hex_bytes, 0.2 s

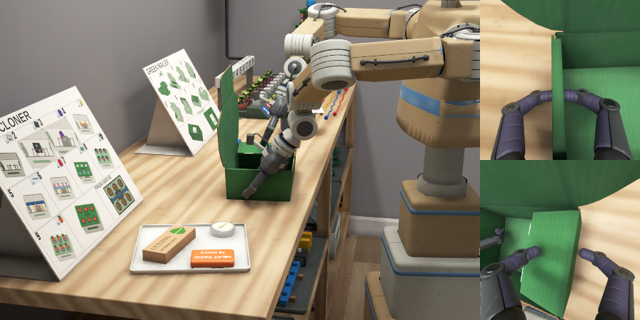R 58 534 1855, -43 86 -28, -1 31 95, 58, tips 0 -38 137, 0 37 137. L 9 594 1638, -60 80 8, 12 -1 99, 4, tips 0 9 129, 0 -11 129. Base. Camera 1409, 0 29 96, 100 0 0

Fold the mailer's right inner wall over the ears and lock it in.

7E58358E767F8807D598F8008427E68007C37FC800800800800800800FFF800800800800800800800800800
